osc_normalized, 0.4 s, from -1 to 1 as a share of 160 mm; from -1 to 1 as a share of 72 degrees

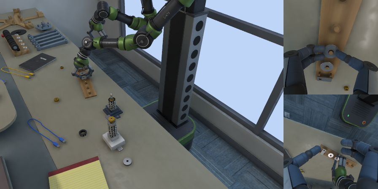R 322 -339 173, 0 0 -100, -43 90 0, 46, tips 0 -32 129, 12 31 130, -12 31 130. L 498 -226 18, 0 0 -100, 99 -13 0, 24, tips 0 20 129, 12 -21 130, -12 -21 130. Base. Camera 908 947 848, -46 -62 -63, -81 59 1

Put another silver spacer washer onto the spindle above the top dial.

[0.000, 0.000, 0.000, 0.000, 0.000, 0.000, 0.27, 0.000, 0.000, 0.000, 0.000, 0.000, 0.000, 0.000, 0.000, 0.000, 0.006, 0.008, 0.114, 0.000, 0.000, 0.000, 0.85, 0.000, -0.017, -0.013, 0.000, 0.016, -0.009, 0.000, 0.009, -0.003, 0.000, 0.000, 0.000]
